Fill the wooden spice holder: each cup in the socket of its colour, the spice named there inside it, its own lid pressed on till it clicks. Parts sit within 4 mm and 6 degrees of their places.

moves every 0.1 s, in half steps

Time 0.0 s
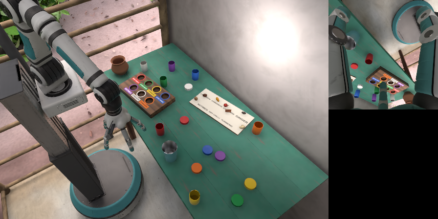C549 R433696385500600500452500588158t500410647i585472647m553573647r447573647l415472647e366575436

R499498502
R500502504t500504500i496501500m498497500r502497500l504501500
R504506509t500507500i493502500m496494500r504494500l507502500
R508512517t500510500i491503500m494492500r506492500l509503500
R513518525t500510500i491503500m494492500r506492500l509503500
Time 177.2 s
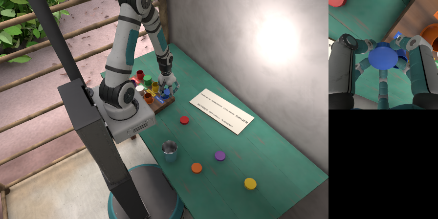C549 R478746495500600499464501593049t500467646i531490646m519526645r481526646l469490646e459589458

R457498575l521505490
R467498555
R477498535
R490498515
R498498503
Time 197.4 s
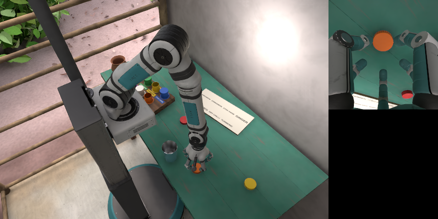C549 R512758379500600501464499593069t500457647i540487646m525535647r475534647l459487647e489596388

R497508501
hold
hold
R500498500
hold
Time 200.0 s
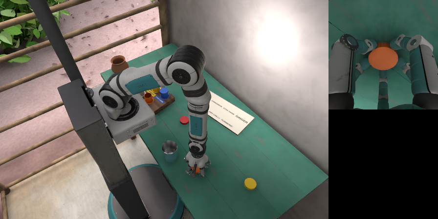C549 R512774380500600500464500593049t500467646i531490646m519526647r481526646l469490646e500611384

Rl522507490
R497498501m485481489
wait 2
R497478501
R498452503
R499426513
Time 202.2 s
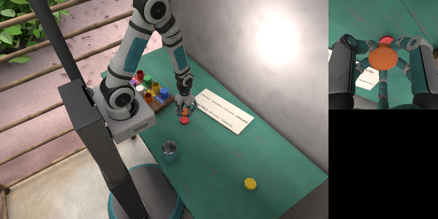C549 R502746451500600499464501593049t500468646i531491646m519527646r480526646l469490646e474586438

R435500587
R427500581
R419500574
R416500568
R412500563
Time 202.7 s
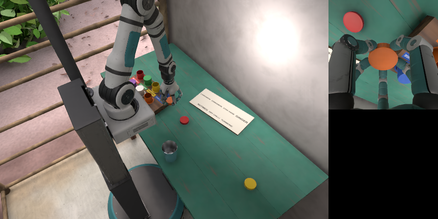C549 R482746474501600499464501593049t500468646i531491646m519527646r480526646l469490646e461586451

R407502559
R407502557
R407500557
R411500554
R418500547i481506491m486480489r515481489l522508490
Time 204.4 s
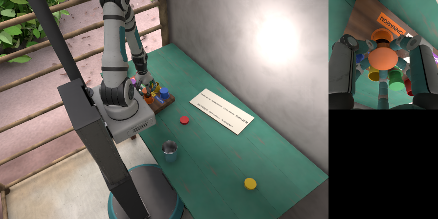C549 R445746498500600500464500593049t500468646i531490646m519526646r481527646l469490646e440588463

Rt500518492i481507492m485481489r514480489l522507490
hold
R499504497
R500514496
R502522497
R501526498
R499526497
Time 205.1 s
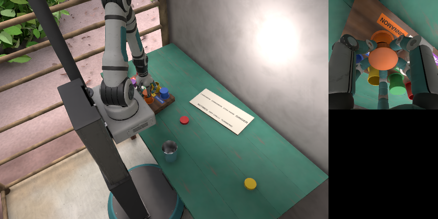C549 R445750498500600500464500593049t500468646i531490646m519526646r481527646l469490646e440591467

R500524496
R499524497
R499524497
R501522498
R499518497t500516493i480506490m486480489
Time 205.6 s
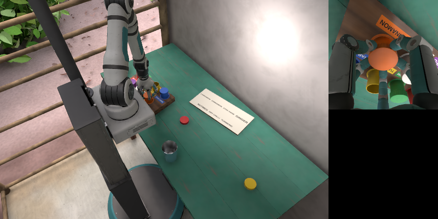C549 R445756498500600500464500593049t500468646i531490646m519526646r481526646l469490646e441595472

R499520497
hold
hold
R500508496t500513495i485505494m489485493r511485493l517506493
R500500496t500504498i495502498m496495498r504495498l506502498
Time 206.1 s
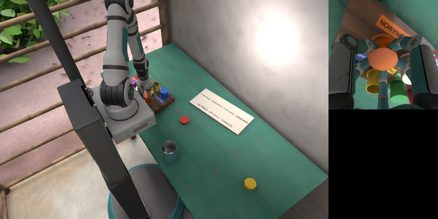C549 R445756498500600500464500593049t500468646i531490645m519526646r481526646l469490646e441595472

R500500496t500499500i500501500m499500500r500500501l500501500
Ri500500499m500501500r500501500l499500500
Ri500500499
Rt500499500i501500500m500500499r500500499
Rt500497500i502499501m502502500r499502500l498499500
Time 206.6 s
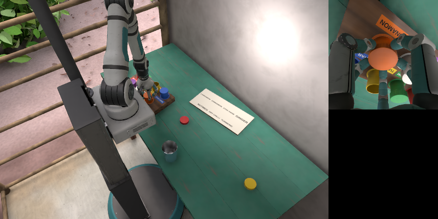C549 R445756498500600500464500593053t500465646i533489645m520528646r480528646l467489646e441595472

Rt500492500i507498501m505506500r495506500l493498500
Ri508498501m506508500r495507500l492497500
Ri505498500m503505500r497505500l495498500
Ri502499500r499502500
R499498497
R499496497
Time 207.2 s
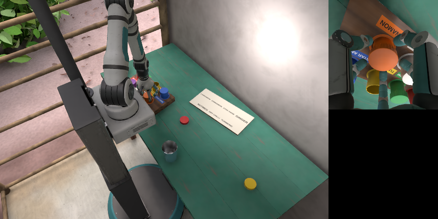C549 R445757498500600500464500593069t500458646i540487646m525535646r475534646l460487646e441595472

R499482497
R500462496
R514448485
R534444469
R557460451
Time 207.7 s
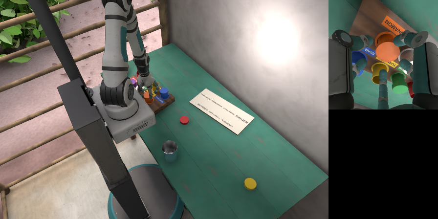C549 R449746495500600500464500593069t500458646i540487646m525535646r475534646l460487646e442587462

R575480439
R584494432
R585498431
R583500430
R583500430
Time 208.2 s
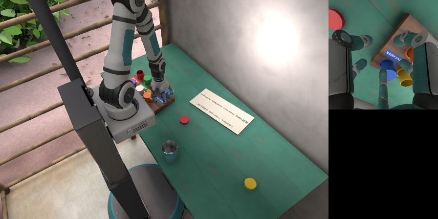C549 R471744477499600500464499593069t500458646i540487646m525535646r475534646l460487646e456584451

R583500430
R584498428
R582498427
R582500427
R581500426
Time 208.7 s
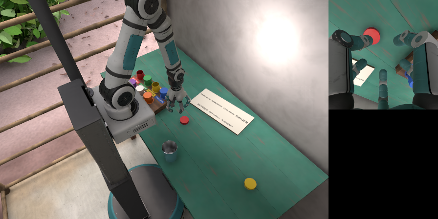C549 R494744458499600501464499593069t500458646i540487646m525535646r475534646l460487646e469584439

R578500422
R578500419
R577500421
R575498420
R574498417
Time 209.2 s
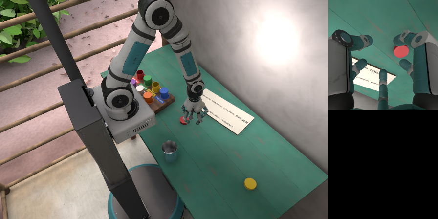C549 R515744437500600501464499593069t500458646i540487646m525535646r475534646l460487646e480586426

R573500416
R570500417
R568500415
R567498414
R563498412
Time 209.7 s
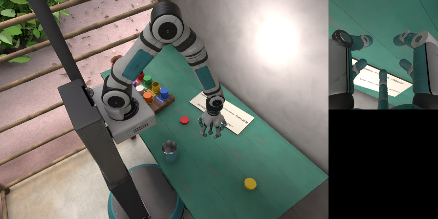C549 R533744416500600501464499593069t500458646i540487646m525535646r475534646l460487646e488591413

R562498411
R562498411
R559500412
R557500411
R558498409
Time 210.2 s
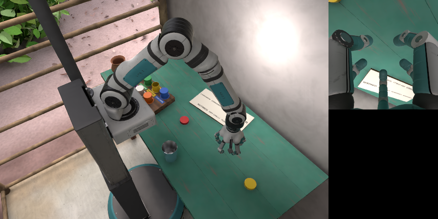C549 R553744390500600500464499593069t500458646i540487646m525535646r475534646l460487646e495598400

R558498409
R555500410
R554508411
R555520414
R546538428
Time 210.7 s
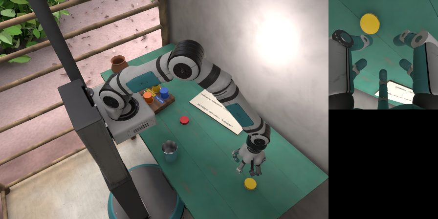C549 R569747365500600500464499593069t500458646i540487646m525535646r475534646l460487646e502611387

R534554443
R519554467
R506542487
R499522497
R497506501
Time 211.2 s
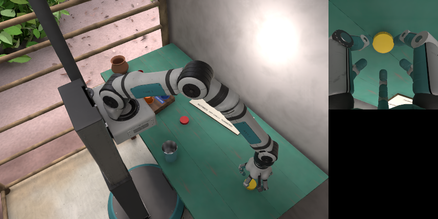C549 R575759356500600500464500593069t500458646i540487646m525535646r475534646l460487646e507624382

hold
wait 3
R496498502
R495496504
hold
hold
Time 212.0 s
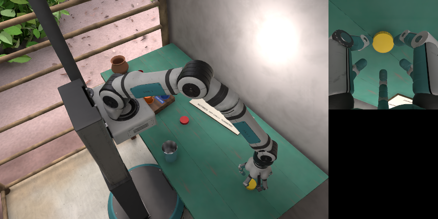C549 R574759357500600500464500593069t500458646i540487646m525535646r475534646l460487646e507623382

hold
R497512501
R497528501
R497542501
R498548499
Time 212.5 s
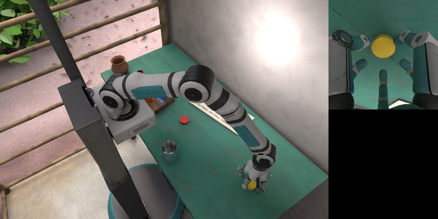C549 R574766357500600500464500593069t500458646i540487646m525535646r475534646l460487646e509628382

R496544500
R496534500m500499500r501499500l501501500
R497524501t500504500i497501500m498497500r503496500l504502500
R497516501
R499506502m498497500r502496500l504501500
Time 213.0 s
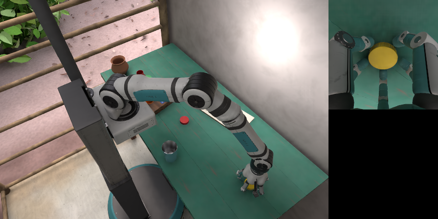C549 R574774356500600500464500593062t500461646i538488646m523532646r478531646l463488646e511635381

Rt500503500i497501500m498497500r502497500l504501500
Rt500503501i497501501m498497501r503497501l504501501
Rt500503501i497501501m498497501r503497501l504501501
Rt500504500i496501500m497496500r503496500l505502500
Rt500505500i495502500m497495500r503495500l506502500
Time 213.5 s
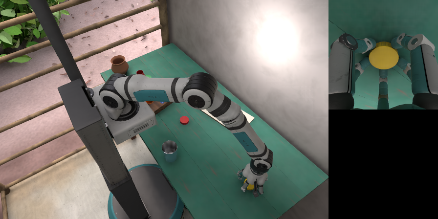C549 R574774356500600500464500593053t500465647i534489647m521528647r481527647l468490647e511635381

Rt500501500i499500500m498498500r501499500l502501500
Rt500506498i492503497m494493497r506492496l509503496
R497494501t500512495i483506493m489485492r511485492l518506492
R497478501t500517492i477508489m486480488r514480488l524508488
R495456504t500516493m486481489l523507489
R491428511i478507490l522507489
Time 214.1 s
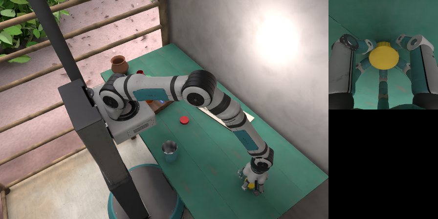C549 R574771357500600500464500593049t500467646i533489646m519527646r482525646l470491647e510631381

R483408520
R472406537
R461418553
R450440570
R442462579
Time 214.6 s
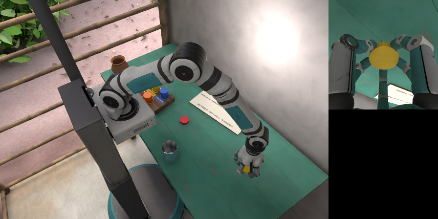C549 R567749366501600500464501593048t500467646i532489646m519527646r482525646l470490647e501609389

R438482586
R437492588
R437498588
R437498588
R437498588
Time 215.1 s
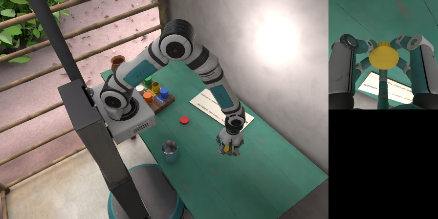C549 R551746390500600500464501593048t500467646i532489646m519527646r482525646l470490647e494597401

R438498586
R436498585m487481490r514482490
R436498585
R438498586
R437500588
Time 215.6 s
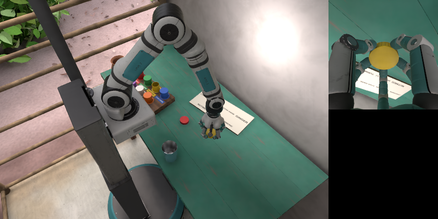C549 R533746414500600499464501593048t500467646i533489646m519526646r482525646l470491647e488591414

R435500587
R438498586
R438498586
R438498586
R439498584
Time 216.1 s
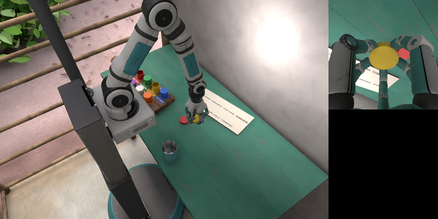C549 R516746439500600499464501593048t500467646i533489646m519526646r482525646l470491646e481588429

R439500584
R438500586
R438498586
R438498586l522506489
R438498586
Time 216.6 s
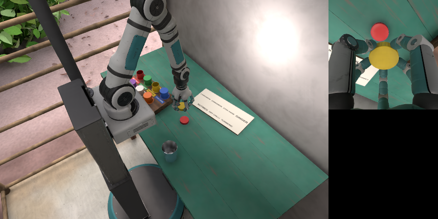C549 R499746463501600499464501593048t500467646i533489646m519526646r482525646l470491646e471587444

R441498585
R441498585
R438498586
R438500586r515483490
R441500585
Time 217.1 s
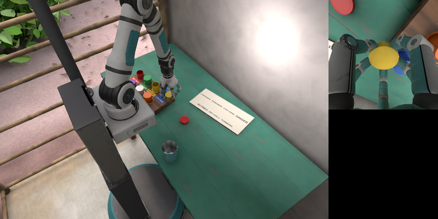C549 R482746487501600499464501593048t500467646i533489646m519526646r482525646l471490646e460589457

R441498585
R440498587
R441498585
R442498579
R446498573
